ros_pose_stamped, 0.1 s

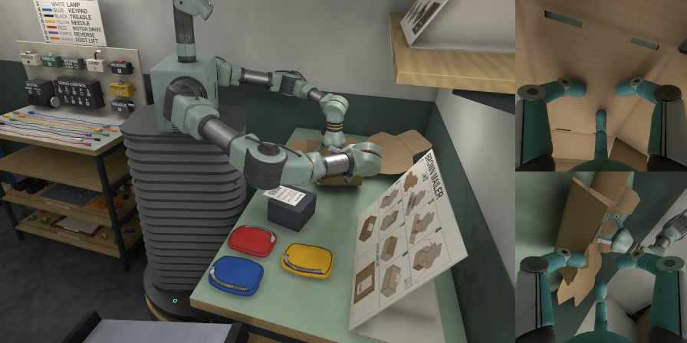R 562 -179 138, 4 89 -46, 2 46 89, 47, tips 0 -32 134, 27 15 132, -27 16 132. L 567 34 4, 3 -8 -100, 69 72 -3, 46, tips 0 31 133, 27 -16 132, -27 -15 132. Base. Camera 282 -1164 645, -1 87 -49, 100 2 1
right_pose: {position: {x: 0.5615, y: -0.1788, z: 0.1381}, orientation: {x: 0.016, y: 0.855, z: 0.518, w: 0.011}}
right_gripper: {position: 0.0466}
right_thumb: {thumb_x: 0.0000, thumb_y: -0.0323, thumb_z: 0.1341}
right_index: {index_x: 0.0267, index_y: 0.0155, index_z: 0.1324}
right_middle: {middle_x: -0.0266, middle_y: 0.0155, middle_z: 0.1324}
left_pose: {position: {x: 0.5674, y: 0.0340, z: 0.0040}, orientation: {x: 0.374, y: 0.926, z: -0.031, w: 0.031}}
left_gripper: {position: 0.0460}
left_thumb: {thumb_x: 0.0000, thumb_y: 0.0308, thumb_z: 0.1331}
left_index: {index_x: 0.0271, index_y: -0.0157, index_z: 0.1324}
left_middle: {middle_x: -0.0267, middle_y: -0.0154, middle_z: 0.1325}
base: {forward: 0.0000, left: 0.0000, turn_left: 0.000}

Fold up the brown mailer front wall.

right_pose: {position: {x: 0.5619, y: -0.1558, z: 0.1495}, orientation: {x: 0.017, y: 0.879, z: 0.476, w: 0.010}}
right_gripper: {position: 0.0470}
right_thumb: {thumb_x: 0.0000, thumb_y: -0.0325, thumb_z: 0.1337}
right_index: {index_x: 0.0265, index_y: 0.0155, index_z: 0.1324}
right_middle: {middle_x: -0.0263, middle_y: 0.0157, middle_z: 0.1324}
left_pose: {position: {x: 0.5660, y: 0.0339, z: -0.0063}, orientation: {x: 0.374, y: 0.926, z: -0.033, w: 0.033}}
left_gripper: {position: 0.0545}
left_thumb: {thumb_x: 0.0000, thumb_y: 0.0336, thumb_z: 0.1341}
left_index: {index_x: 0.0342, index_y: -0.0234, index_z: 0.1384}
left_middle: {middle_x: -0.0261, middle_y: -0.0150, middle_z: 0.1329}
base: {forward: -0.0001, left: 0.0000, turn_left: 0.000}
